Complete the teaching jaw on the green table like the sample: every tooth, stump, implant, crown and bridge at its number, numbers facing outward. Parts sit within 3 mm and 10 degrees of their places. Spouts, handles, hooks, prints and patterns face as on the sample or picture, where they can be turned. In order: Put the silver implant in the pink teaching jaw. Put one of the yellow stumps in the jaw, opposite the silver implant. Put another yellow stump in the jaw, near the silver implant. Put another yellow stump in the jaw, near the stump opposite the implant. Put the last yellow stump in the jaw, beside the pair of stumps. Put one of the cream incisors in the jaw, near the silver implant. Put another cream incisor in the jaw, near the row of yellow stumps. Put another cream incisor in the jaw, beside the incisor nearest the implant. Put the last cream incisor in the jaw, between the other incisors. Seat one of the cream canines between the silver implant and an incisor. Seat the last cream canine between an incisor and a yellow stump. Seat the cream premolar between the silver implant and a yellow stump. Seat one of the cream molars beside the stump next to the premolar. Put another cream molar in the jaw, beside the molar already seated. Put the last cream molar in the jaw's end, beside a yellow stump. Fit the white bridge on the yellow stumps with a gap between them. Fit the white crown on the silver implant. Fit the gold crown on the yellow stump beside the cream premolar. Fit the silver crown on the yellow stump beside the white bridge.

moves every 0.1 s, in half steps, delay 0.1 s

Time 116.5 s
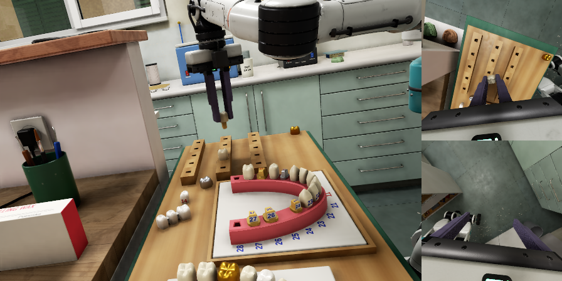C518 R654515567500600500573500568128e723465542 L501547435499600501590500544023e530498368

L504502372500416498500
L506500372498418498500
L504500378498426498500
L504500390500436500500
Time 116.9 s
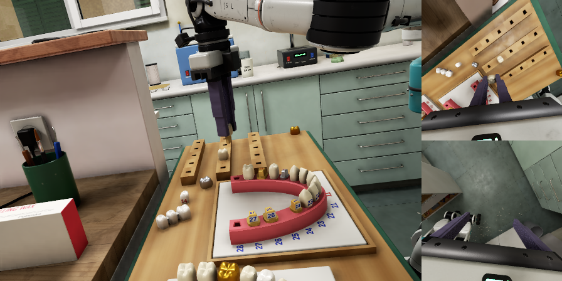C518 R654515567500600500573500568128e723465542 L501547406500600501546500589023e544496346

L503506420500456500500e547498457
L501510450498476500500e526502478
L498514476498488500500e512502490
L500514494
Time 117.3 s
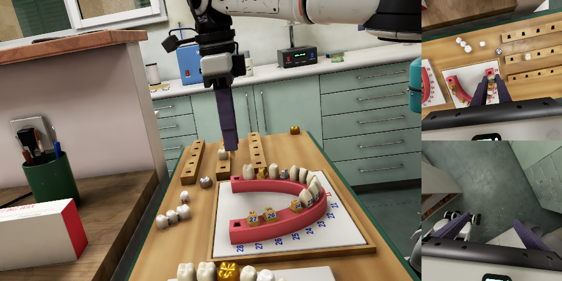C518 R654515567500600500573500568128e723465542 L502548388500600501512499599023e554495336

L500508500
hold
hold
hold
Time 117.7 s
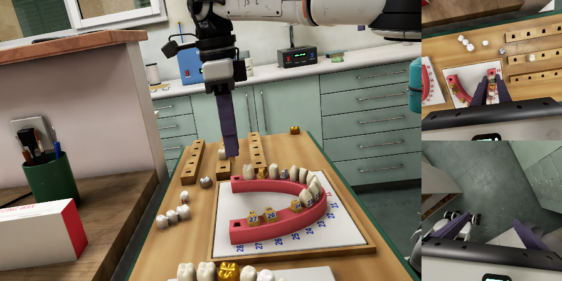C518 R654515567500600500573500568128e723465542 L502550387500600500510500600023e555495335

hold
L502510500
L502520500
L502524500500498500500
L500526500
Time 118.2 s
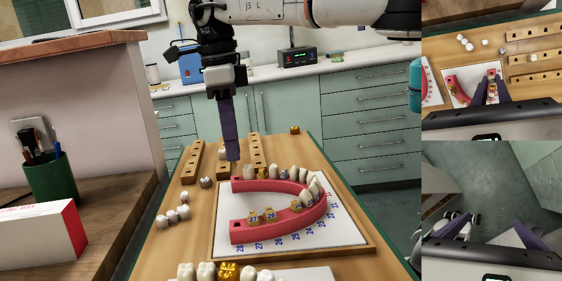C518 R654515567500600500573500568128e723465542 L502553387500600500510500600023e555495335

L500522500
L500516500
L500512500
L500512500
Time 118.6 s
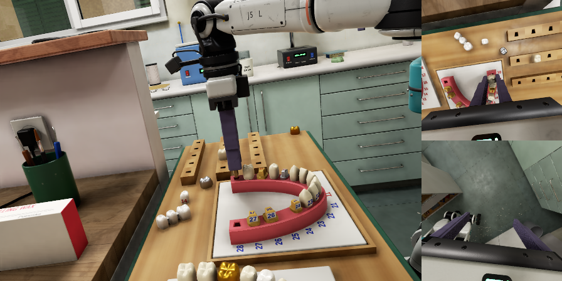C518 R654515567500600500573500568128e723465542 L502558387500600500509500600023e556495335

L500518500
L500522500
L500530500
L500534500
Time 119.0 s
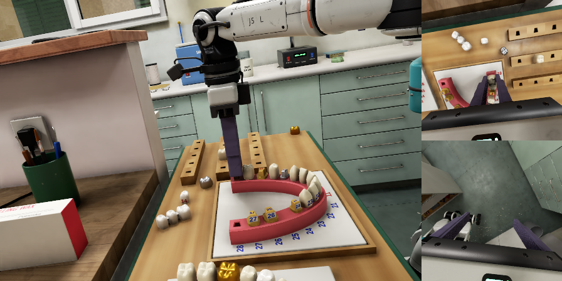C518 R654515567500600500573500568128e723465542 L502561387500600500509500600023e556495334

L500526500
hold
hold
hold
L500508500
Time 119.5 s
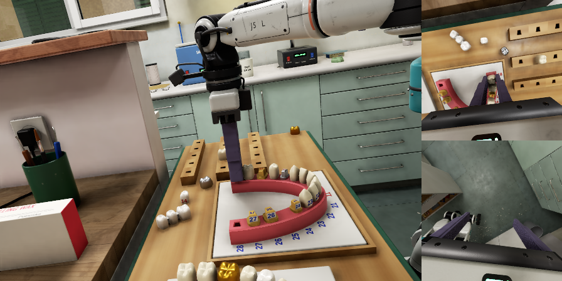C518 R655515567500600500573500568128e723465542 L502563387499600500509500600023e556495334

L502502500500500498510
hold
L502500500
hold
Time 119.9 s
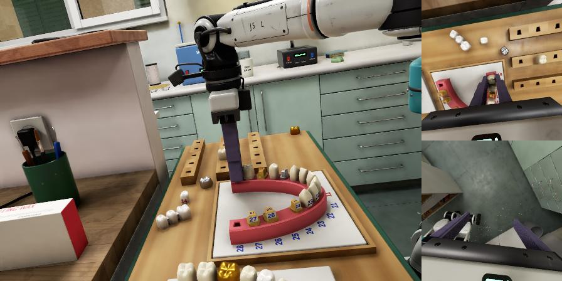C518 R654515567500600500573500568128e723465542 L502563387499600500509500600023e556495334

hold
hold
L498498500
L498488500
L500474502
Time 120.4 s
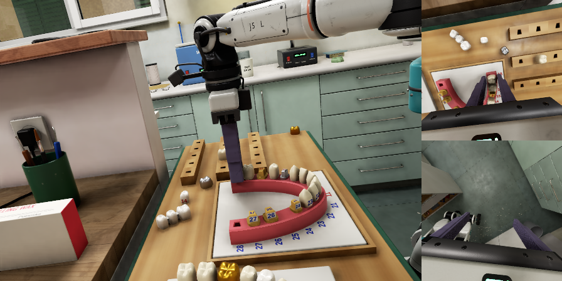C518 R654515567500600500573500568128e723465542 L502563387500600500509500600033e556495334

L500458506500490500500
L498448516500476500507
L493462534500452500500
L491482552500430498500
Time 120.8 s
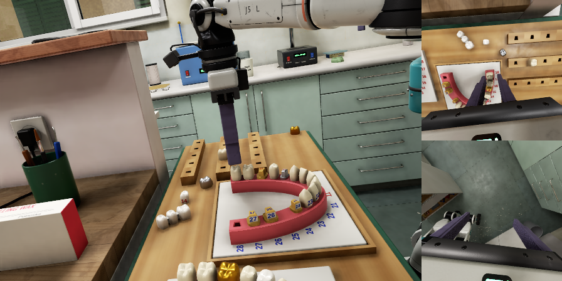C518 R654515567500600500573500568128e723465542 L502553390499600501495499600033e555495335

L489496570498414498500
L487500586498404500500
L487502592500402500500
L487502590502402500500
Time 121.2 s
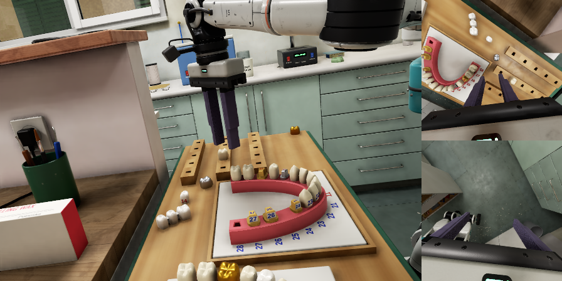C518 R654515567500600500573500568128e723465542 L499552406500600499434501576040e544496345

L489502578500408502500e459506555
Re502496498 L491506562500418502500e471500546
L493522542502440500500
L496534522502464500500
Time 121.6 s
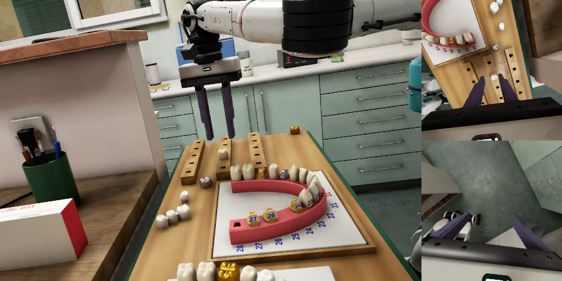C518 R654515567500600500573500568128e723465542 L497554422500600500402500520040e535498358

L498530508500482500500
L500518502
hold
L500502500
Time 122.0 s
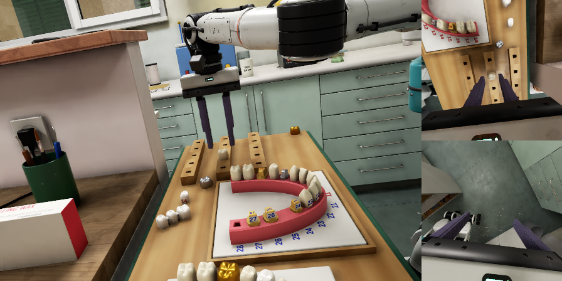C518 R654515567500600500573500568128e723465541 L497559424501600500400501508040e534499360

hold
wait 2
L500510500
L500520500
L500528500
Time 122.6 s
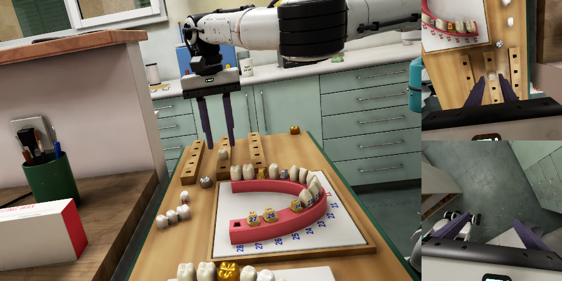C518 R654515567500600500573500568128e723465541 L497560424500600500400500508040e534499360

L500530500
L500524500
L500514500500502500471
hold
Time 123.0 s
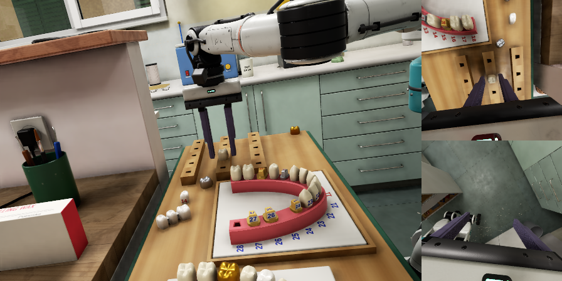C518 R654515567500600500573500568128e723465541 L497566424500600500400500508040e534500359

hold
L500500500
hold
hold
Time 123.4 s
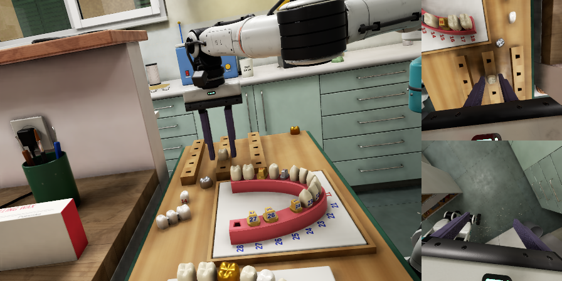C518 R654515567500600500573500568128e723465541 L497567424500600500400500509035e534500359

hold
hold
L500498500
L500490500
L500478498
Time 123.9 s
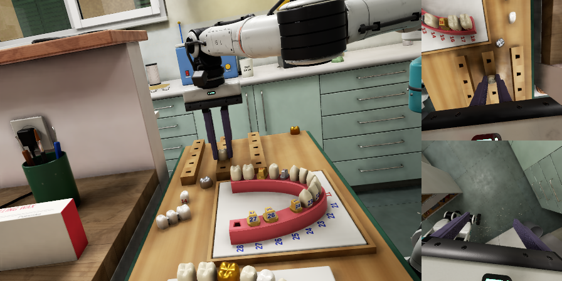C518 R654515567500600500573500568128e723465541 L497566424500600500400500509023e534500359

L500454492500502500500
L500432482500508500500
L501428454500522500500
L503438426500536500500
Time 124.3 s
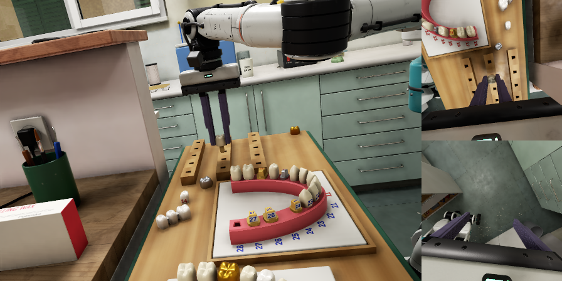C518 R654515567500600500573500568128e723465541 L497555421500600500401500514023e535499358

L503462404500552500500
L504486390500564500500
L504498384498572500500
L504500384498576500500e557500441
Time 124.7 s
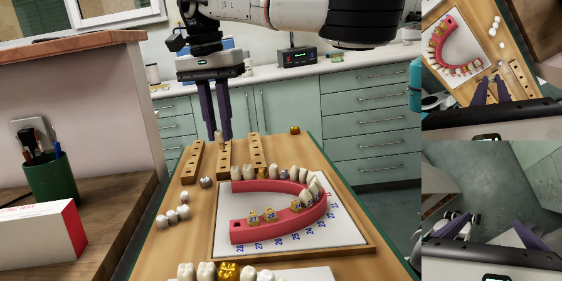C518 R654515567500600500573500568128e723465541 L497548399500600501416499554023e544496345

L502500384498576500500
L502502382498576500500
L504502382498576500500
L504500386498572500500
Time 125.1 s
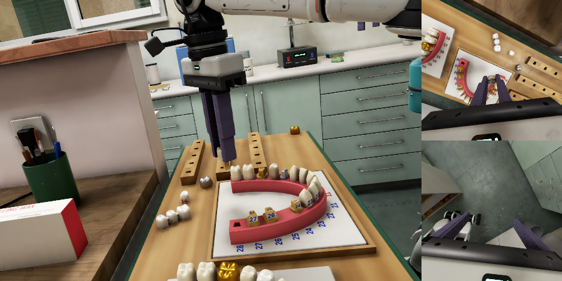C518 R654515567500600500573500568128e723465541 L498548373500600501459499591023e558496333

L504500394498562500500
L501504408498550500500e532506482
L501514436498534500500
L501524464498520500500
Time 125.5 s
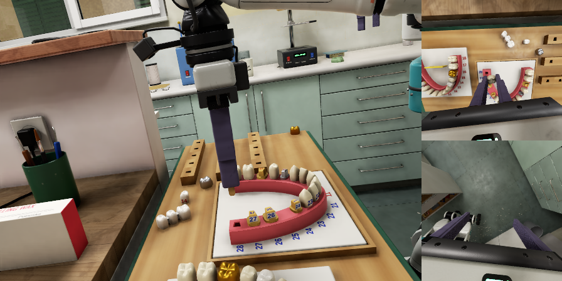C518 R654515567500600500573500568128e723465541 L499549351500600501501499600023e568495327

L500522486
L500514496500502500500
L500506500
hold
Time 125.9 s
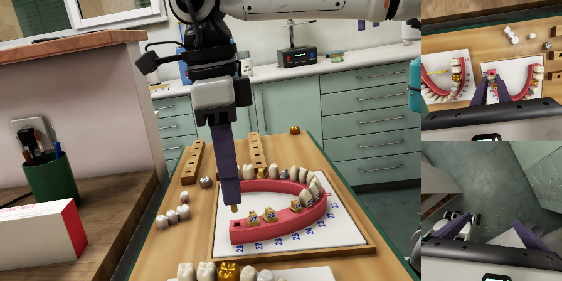C518 R654515567500600500573500568128e723465541 L499553348500600500507500600023e570496326

hold
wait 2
L500510500
L500518500
L500520500
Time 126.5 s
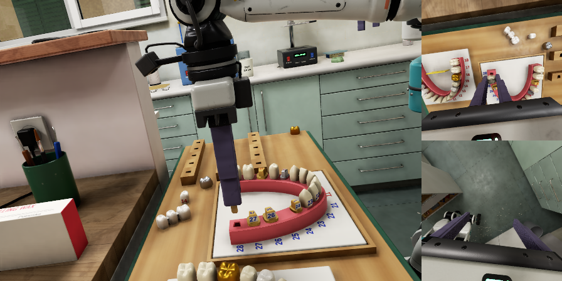C518 R654515567500600500573500568128e723465541 L499554348500600500507500600023e570496326

L502520500
L502518500
L500516500
L498518502
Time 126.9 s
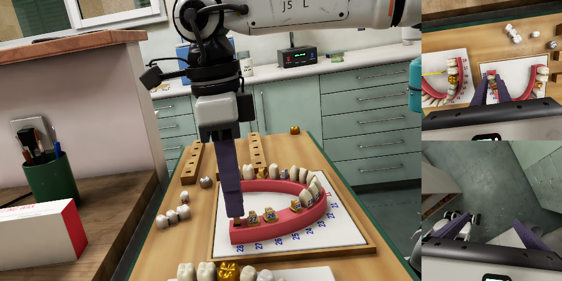C518 R654515567500600500573500568128e723465541 L499558348500600500507500600023e571496326

L500522500
L500530500
L500536500
L500526500
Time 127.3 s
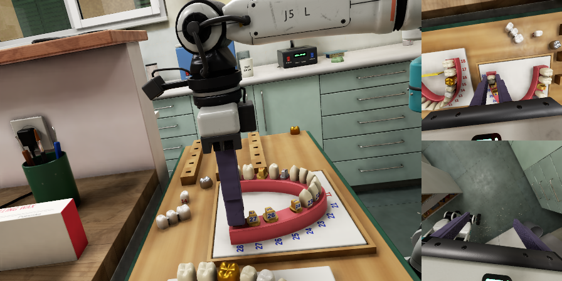C518 R654515567500600500573500568128e723465541 L499562348500600500507500600023e571496326

L500516500
hold
hold
L500510500
L500502500500500498510
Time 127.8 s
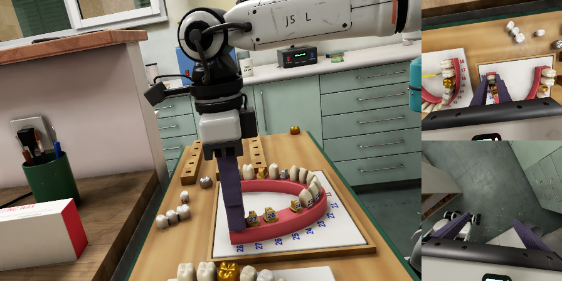C518 R655515567500600500573501568128e723465541 L499563348499600500506500600023e571496326

hold
hold
hold
L500500500
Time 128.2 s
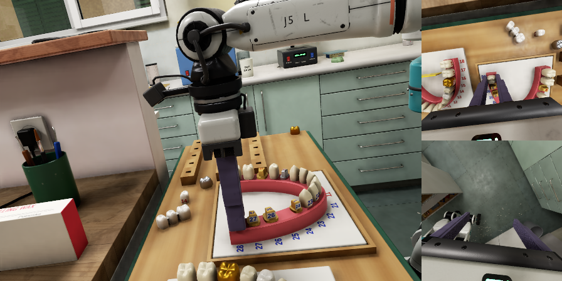C518 R654515567500600500573500568128e723465541 L499563348500600500506500600033e571496326

hold
hold
L500490500
L500476500
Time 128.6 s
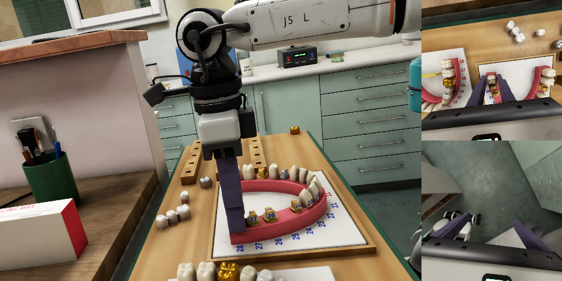C518 R654515567500600500573500568128e723465541 L499563348500600500506500600033e571496326

L496458504500498500500
L488448510500492500505
L468462526500480500500
L445482543500468500500e438504533
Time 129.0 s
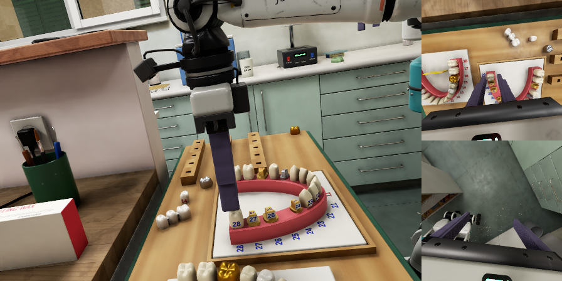C518 R654515567500600500573500568128e723465541 L497554350500600500502500600033e569495327

L425496559500458500500e419508549
L415508567500450500500
L417526567500450500500
L425544559498456502500
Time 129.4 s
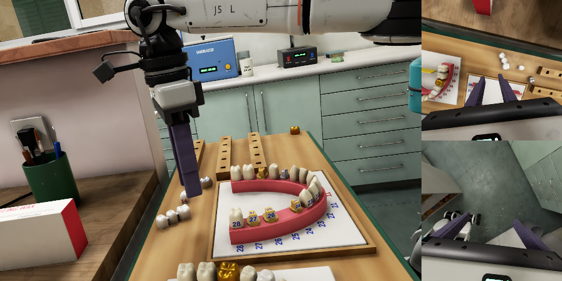C518 R654515567500600500573500568128e723465541 L480554363501600501469500595038e553496337

L447552541498468502500
L470550524500482502500
L486534508
L494516502
